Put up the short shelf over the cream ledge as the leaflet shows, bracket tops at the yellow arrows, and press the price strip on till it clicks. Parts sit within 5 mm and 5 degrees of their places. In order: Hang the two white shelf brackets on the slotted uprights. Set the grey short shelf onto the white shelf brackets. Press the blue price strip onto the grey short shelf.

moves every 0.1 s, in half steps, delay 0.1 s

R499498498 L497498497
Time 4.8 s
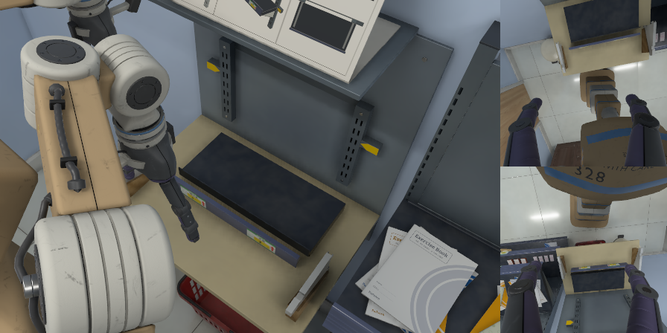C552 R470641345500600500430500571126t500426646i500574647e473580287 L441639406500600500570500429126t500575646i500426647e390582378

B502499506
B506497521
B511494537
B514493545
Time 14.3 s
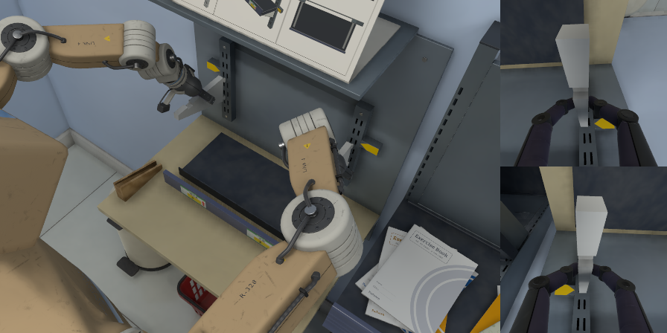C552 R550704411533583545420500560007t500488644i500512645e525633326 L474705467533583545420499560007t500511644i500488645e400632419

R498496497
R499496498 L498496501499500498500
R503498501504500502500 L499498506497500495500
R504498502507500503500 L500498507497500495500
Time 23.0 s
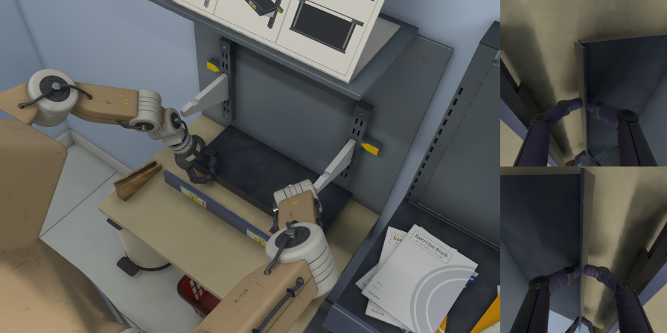C552 R525753408493590542443531424000t500492641i500507641e522660330 L478753443543590506556468576000t500507641i500492641e404661417

Ri500461471
hold
hold
R492476486503500498500e519490486 L490476487503500498500
R483452476505500497500 L481454477505500497500
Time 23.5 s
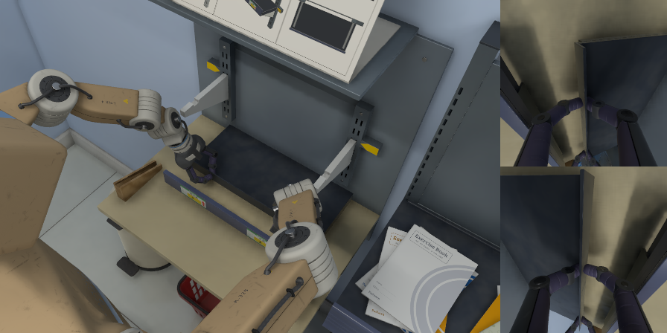C552 R525753408493590542443531424000t500492642i500506642e522659330 L478753443543590506556469577000t500507641i500492642e404661417

R478438469507500496500t500529479i500462469 L477438470505502497500t500471480i500540468
R476432465 L473432465504502495500
R473430465505498497500t500531477 L472434466504500495500t500469478
R472432463505498497500 L469434465505500497500
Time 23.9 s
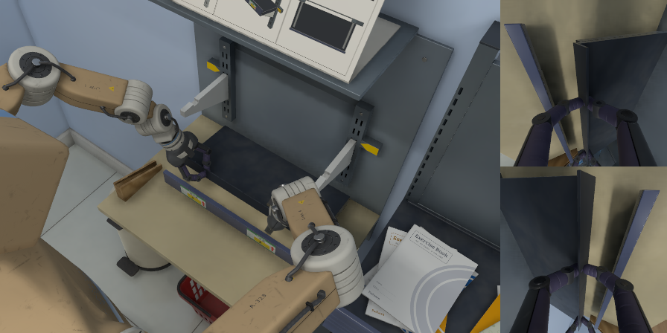C552 R521743402495590544443534425000t500491643i500506642e530650323 L474743437544589508556466576000t500508642i500492642e395650424

R468436456505500497500 L465436458
R461436449 L460436450
R453434440 L450436442
R446434432e509454473 L443434434
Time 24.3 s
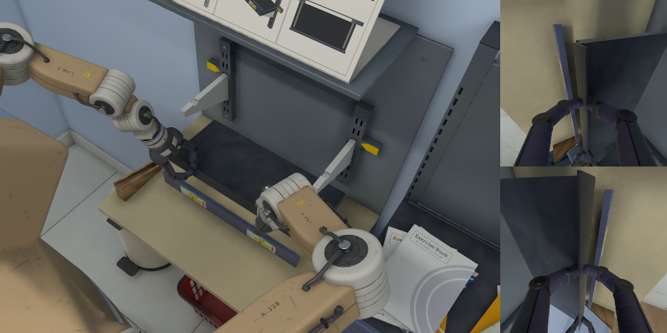C552 R514729393496589546443536426000t500491643i500506642e535641315 L467729428545589509555464575000t500507643i500492642e387640427

R443440427e504452476 L440440429
R441442424500500500500e501454478 L439444427
R441442424498500501500e495454484 L437444428500502500500e471450492
R445438430e491448485 L440438434
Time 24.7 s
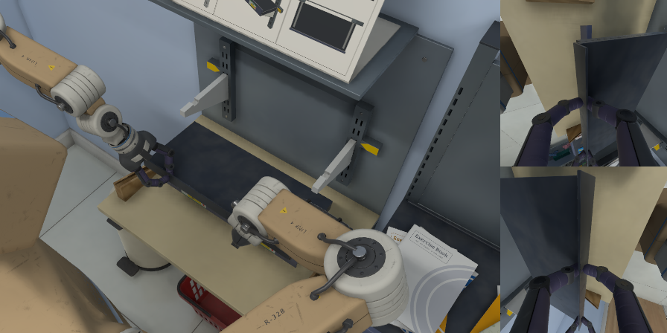C552 R501716378496589546443536426000t500491643i500506642e537630309 L455717413545589509555464575000t500507643i500492642e379630427

R455424446e486436481 L451424448
R467406462i500462470e479426473 L463408464
R482396478e480430463 L478396483
R495396496e484442458 L493394500503500498500
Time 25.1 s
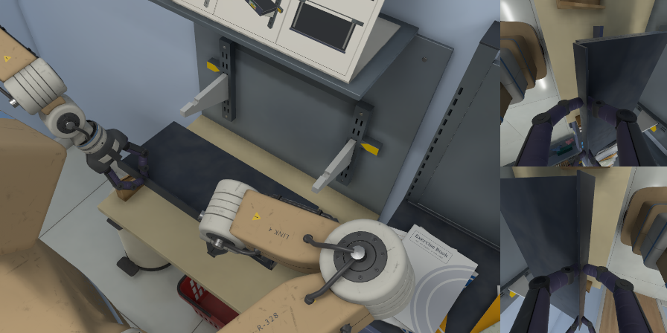C552 R491700366496589545443535426000t500491643i500506642e533616305 L445701401545589508556465575000t500507643i500492642e373616423

R513402520504498495500e486456466 L509402523505500497500
R531418542506498494500e491476482 L527420544507500496500
R546456563509500495500e498500504 L543456565509500495500
R556488576510500494500e502518522 L555490577509502495500
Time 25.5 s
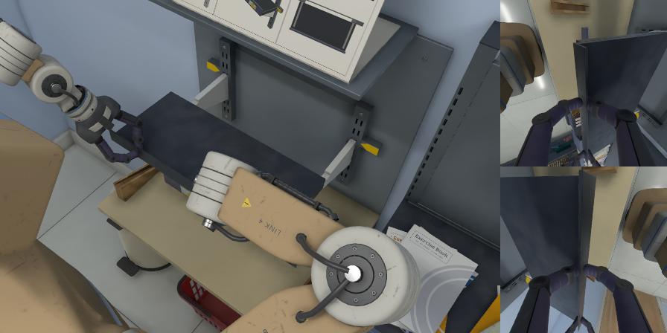C552 R493681370497589546444537426000t500491643i500506642e530606299 L447681406546588510555463575000t500507643i500492642e366607418

R559506576510500494500e503526531 L558508579509502492500
R557512573510500494500e501528532 L555514577509500492500
R550516566510500494500e499528533 L548516567510500494500
R548518562509500492500e499530536 L546518563510500494500
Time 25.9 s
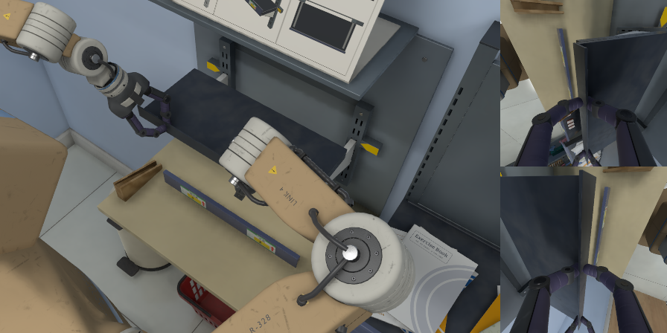C552 R506682388499586550445542427000t500491643i500506642e531611304 L460682423549586513554458573000t500507643i500492642e372611421

R539514551509500492500e497524530 L537516552510498494500
R528510537509500495500e498520523 L526512538
R519504523e498514515 L516506523507500496500
R511500510t500531476i500463471 L509500511
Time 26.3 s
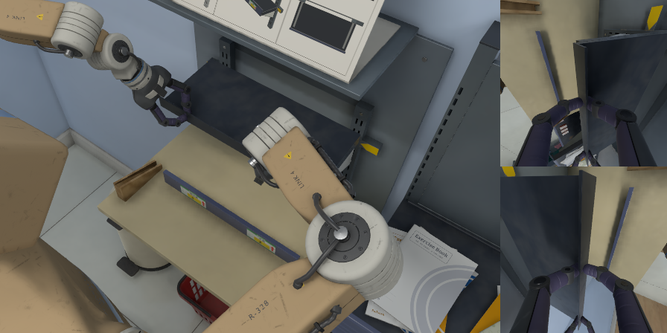C552 R515687399502585553446546429000t500491643i500506642e530616311 L468687435550585517553455572000t500507643i500492642e379616422

R504494502 L503496505t500469477i500540469
hold
R500494500 L497494499
hold
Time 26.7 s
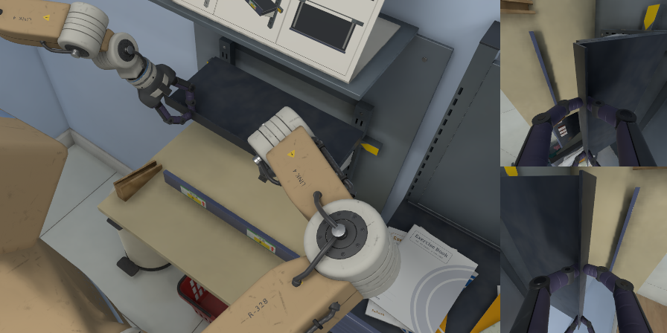C552 R516688401502584554447546429000t500491643i500506642e530617311 L470688436551584517553453571000t500507643i500492642e380617422

R500494500 L498496501501500497500
R504504507498500501500 L503506508497500502500
R508514514491498505500 L506516513493500507500
R508520514488498507500 L507520515491500508500
